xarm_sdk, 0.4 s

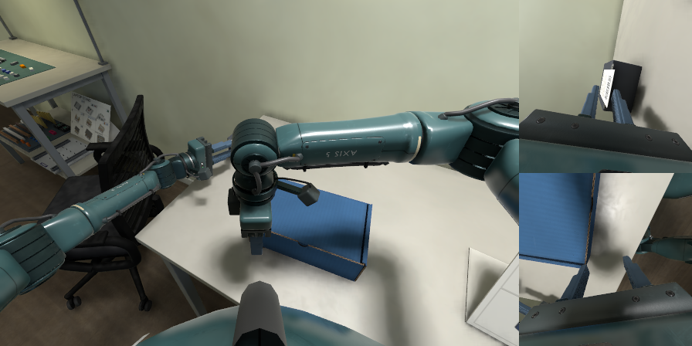R 364 6 128, 0 0 -100, -100 -2 0, 62. L 678 92 88, 65 -75 -12, -8 9 -99, 24. Base. Head 0 44. Camera 111 0 534, 72 0 -70, 0 -100 0
right.set_servo_cartesian([364.2, 6.2, 127.7, 180.0, -0.2, -88.8])
right.set_gripper_position(479)
left.set_servo_cartesian([677.7, 92.2, 87.6, -97.0, -0.1, -138.9])
left.set_gripper_position(185)
base.move(0.0, 0.0, 0.0)
head.move(0.0, 44.1)

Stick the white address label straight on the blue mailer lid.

right.set_servo_cartesian([364.2, 6.1, 127.6, 180.0, -0.2, -88.8])
left.set_servo_cartesian([694.1, 77.9, 82.5, -95.5, 0.4, -137.6])
base.move(0.1, 0.0, 0.0)
